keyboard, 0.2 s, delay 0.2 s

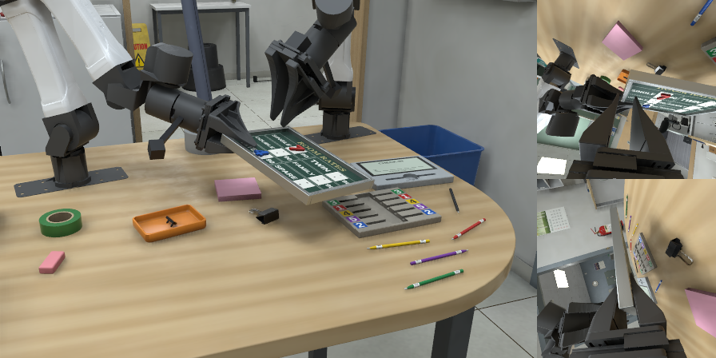R -32 284 815, 92 28 -28, -26 96 10, 13. L 21 259 902, -63 69 -35, 64 21 -74, 24. Camera 401, 0 38 92, 100 0 0

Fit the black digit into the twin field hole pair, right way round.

R> f2 x10 L> a4 r13 s9 e1 l1 z6
